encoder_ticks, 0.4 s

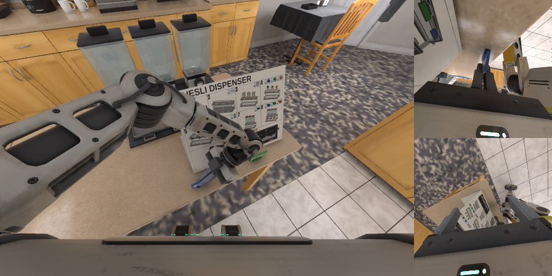R joints 131 55 -111 68 -74 111 89, 460 -420 1201, 0 0 -100, -98 -21 0, 110. L joints 80 -17 -126 71 -69 100 23, 268 17 821, -33 67 -67, -90 -44 0, 4. Torso joints 429. Base. Head 0 54. Camera 113 0 1292, 58 0 -81, 0 -100 0
3541,2672,786,2818,1209,3313,3063,110,2953,1852,620,2860,1261,3187,2307,4,429,0,0,2048,2048,2667

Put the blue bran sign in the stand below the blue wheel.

3541,2672,786,2819,1209,3313,3063,110,2975,1862,635,2885,1271,3196,2316,0,430,0,0,2048,2048,2667
